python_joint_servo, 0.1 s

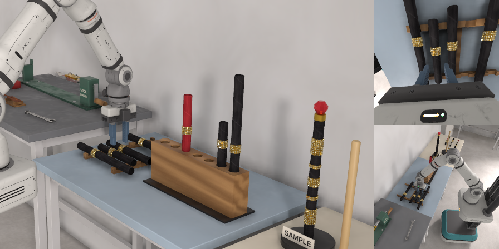R joints 7 38 107 0 35 -79, 576 -59 81, 0 0 -100, 95 -30 0, 37. Torso joints 488. Camera -929 -1235 720, 82 50 -29, 53 -85 3
arm.servo_j([0.114, 0.671, 1.866, 0.000, 0.607, -1.382])
arm.gripper.move(0.037)
torso.move(0.488)

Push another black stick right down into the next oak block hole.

arm.servo_j([0.114, 0.694, 1.865, 0.001, 0.585, -1.381])
